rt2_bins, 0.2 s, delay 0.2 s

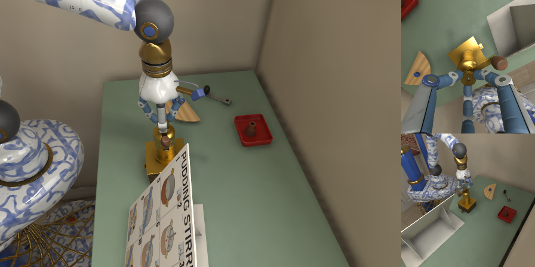R 357 -276 200, 0 -1 -100, -99 11 0, 23, tips 0 -20 146, 17 10 146, -17 9 146. Base. Camera 83 -666 699, 48 45 -75, 72 -69 4

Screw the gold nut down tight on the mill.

0 128 129 129 128 129 130 213 128 122 130 135 132 131 121 132 131 128 128 128
